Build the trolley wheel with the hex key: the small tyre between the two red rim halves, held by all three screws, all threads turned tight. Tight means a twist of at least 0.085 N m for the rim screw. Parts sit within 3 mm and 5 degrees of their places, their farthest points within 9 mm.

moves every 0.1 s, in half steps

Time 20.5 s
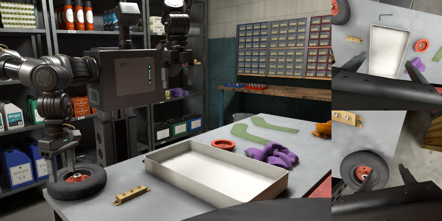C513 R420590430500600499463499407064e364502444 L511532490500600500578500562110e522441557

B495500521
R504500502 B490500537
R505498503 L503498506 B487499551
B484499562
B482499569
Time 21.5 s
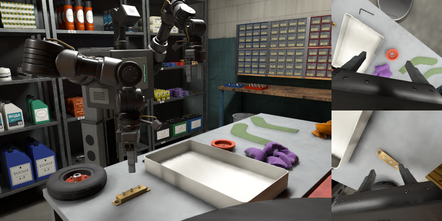C513 R474590445500600499506499400064e415502433 L532532538500600500545500589110e514441600

L499500498 B487499549
B491499535
R498500497 L498500497 B495500520
L499500496
R498502497
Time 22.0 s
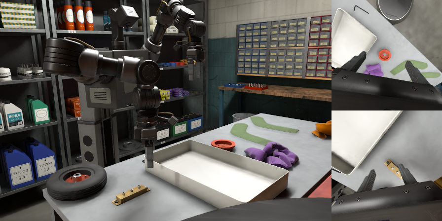C513 R484590450500600499514499401064e429502434 L533532548500600500537500593110e509441611

hold
hold
R499498503
hold
hold
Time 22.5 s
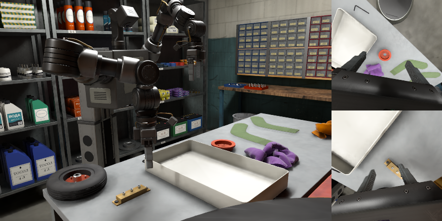C513 R484590450500600499514499401064e429502434 L533532548500600500537500593110e509441610

hold
R502500503 L501502502
R505500508500500500482 L503506508500498500500
R517500518 L508514519500492500500
R528500532 L514526529500486500500
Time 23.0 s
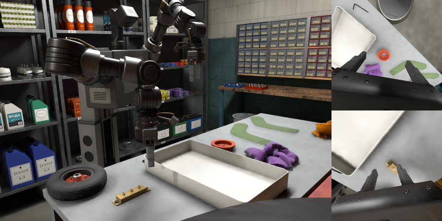C513 R486590452500600499514499401047e431502434 L534534550500600500534500594110e510441611

R543500548 L522540545500480500500
R557500561 L528552558500476500500
R566500571 L533560569500472500500e563522545
R572500580 L535566575500468500500e580534553
R574502583 L536570577500466500500e586544558
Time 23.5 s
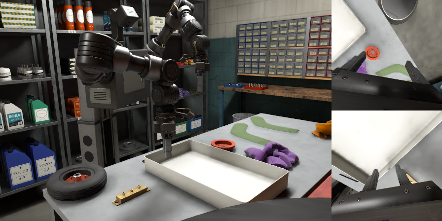C513 R501590469500600499514499401046e451499439 L541548566500600500511500599110e524445621

R575502582 L537570578500466500500e587554563
R573502581 L536570577500468500500e587564567
R575500582 L534570578500468500500e581570569
R574502583 L536570577500466500500e571572568
R575502582 L537570578502466499500e566578571
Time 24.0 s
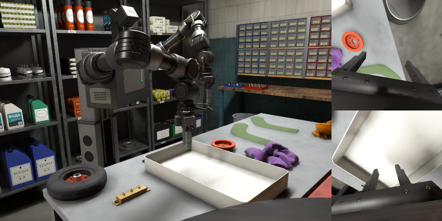C513 R520591490500600499514499401046e476498453 L551567585500600499481500598110e545462638

R575500582 L537568578502466499500e555574569
R575502582 L535568575500468500500e547578572
R574502583 L532564570500470500500e536570565
R574502583502502499500 L528558565500472500500e528566561
R575500582 L524544551502478499500e520556549
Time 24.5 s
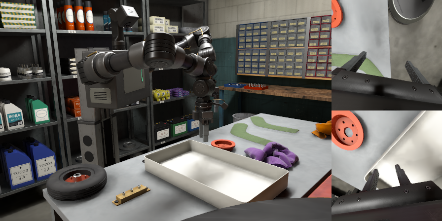C513 R539591511500600500513500401046e495499472 L559583604499600500455500590110e556480655

R575502582 L517534537502484499500
R573510581 L509520521499490498500
R573520581 L504510509
R567534573 L501502504500498500500
R561540568
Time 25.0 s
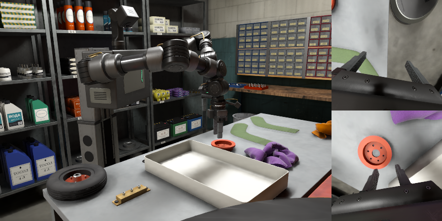C513 R558596532500600500513500401046e509504497 L561587608500600500450500587110e558486661

R548538552
R536526536
R521514522
R509506511
hold
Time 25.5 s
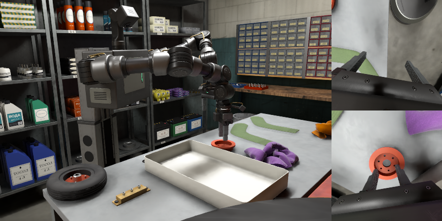C513 R564601539500600500513500401046e514510511 L561586608500600500450500587110e558486661

hold
R502498499
L500500500
hold
hold
R500506500
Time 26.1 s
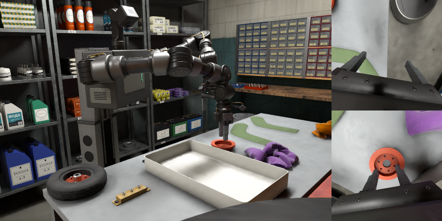C513 R565601539500600500513500401046e514510512 L561587608500600500450500587110e558486661

R500514500
R500526500500498500500
R502534499
R500538500
R500534500
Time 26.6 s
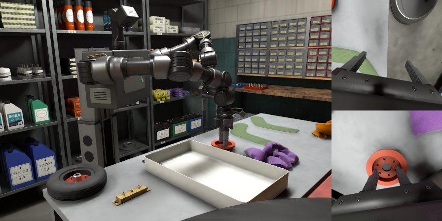C513 R565608539500600500514500401046e514515513 L561587608500600500450500587110e558486661

R500522500
R498514501500500500515
hold
R500502500
hold
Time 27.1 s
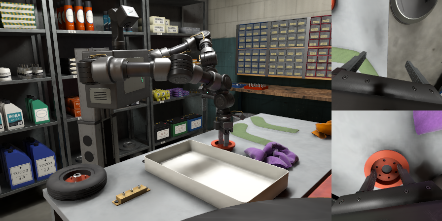C513 R565611539500600500514500401058e514517513 L561587608500600500450500587110e558486661

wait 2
R500494500
R500486500
R500466500
R498446501
R498428501
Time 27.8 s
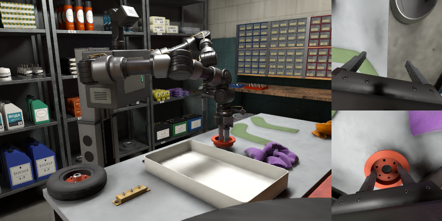C513 R565604539500600500514500401058e514513512 L561587608500600500450500587110e558486661

R499418498
R500422500
R498436501e493450500
R498458501
R500476500 L500500500
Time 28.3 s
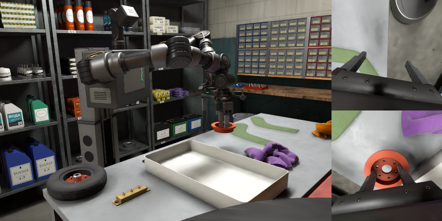C513 R565588539500600500514500401058e512501511 L561587608500600500450500587110e558486661

R500490500
hold
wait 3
B500500498
B500500496
B500500494
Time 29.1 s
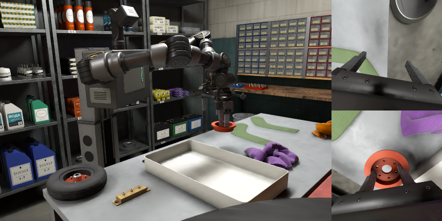C513 R565588539500600500514500401058e512501511 L561587607500600500450500587110e558486660

B500500493
B500500491
B500500489
B500500487
R499498498 B500500486
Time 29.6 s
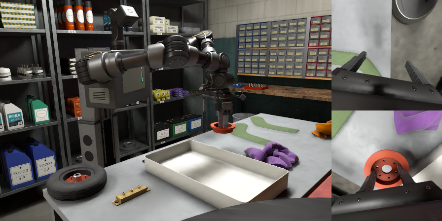C513 R563588534500600500510500401058e509501508 L562587603500600500453500588110e560486656

B500500485
B500500484
B500500483
B500500482
B500500482
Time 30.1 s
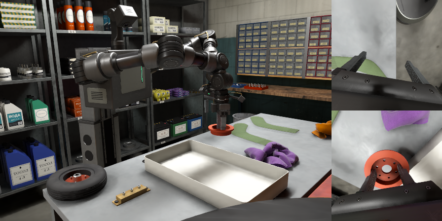C513 R559588526500600500504500400058e504501504 L562587595500600500459500591110e563486648

B500500482
B500500482
B500500482
B500500482
B500500483
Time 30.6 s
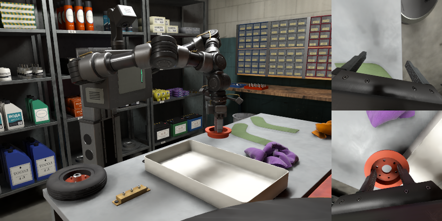C513 R554588518500600500498500400058e498501499 L562587586500600500465500594110e567486639

B500500484
B500500485
B500500486
B500500487
B500500488
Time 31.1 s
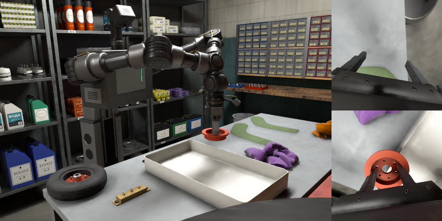C513 R550588511500600500493500400058e492501495 L561587579500600500470500595110e569486631

B500500490
B500500492
B500500494
B500500496
hold
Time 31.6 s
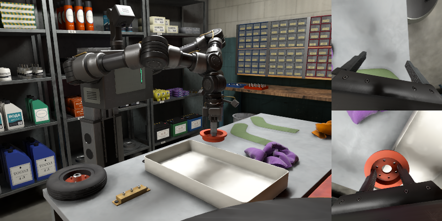C513 R547588508500600500490500401058e490501494 L560587575500600500472500596110e570486628

B500500499
B500500498
B500500496
B500500495
B500500493
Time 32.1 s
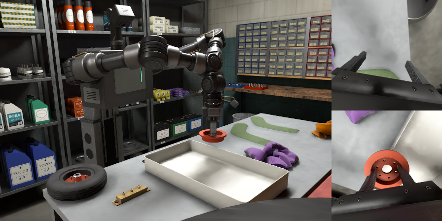C513 R546588507500600500489500401058e489501493 L560587574500600500473500596110e570486626

B500500491
B500500489
B500500487
B500500486
B500500485
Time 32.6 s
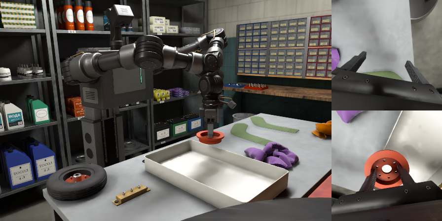C513 R543588502500600500485500401058e484501491 L559587568500600500477500597110e571486620

B500500484
B500500483
B500500483
B500500482
B500500482
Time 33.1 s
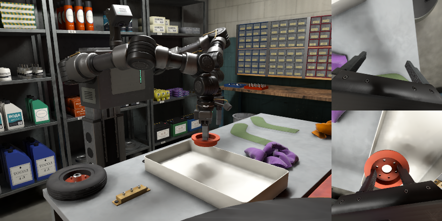C513 R537588495500600500479500402058e478501487 L558587560500600500483500599110e573486611

B500500482
B500500482
B500500482
B500500483
B500500484
